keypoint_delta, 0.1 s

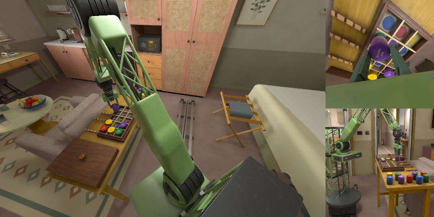R -407 630 673, 0 100 1, 86 -1 52, 49. Base. Camera 754, 0 70 72, 100 0 0

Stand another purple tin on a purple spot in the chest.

R491499456508500504491500494 B500500500
